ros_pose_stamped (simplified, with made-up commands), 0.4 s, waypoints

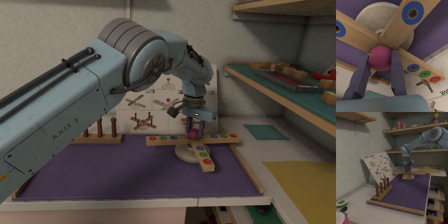R 564 -439 94, 0 0 -100, 62 79 0, 33. Camera -78 -294 418, 92 -9 -38, -8 -100 5
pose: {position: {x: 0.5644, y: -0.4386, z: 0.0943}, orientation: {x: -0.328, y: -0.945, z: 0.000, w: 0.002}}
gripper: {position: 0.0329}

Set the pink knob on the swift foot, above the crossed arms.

pose: {position: {x: 0.5710, y: -0.4514, z: 0.0917}, orientation: {x: -0.702, y: -0.712, z: -0.004, w: 0.005}}
gripper: {position: 0.0269}
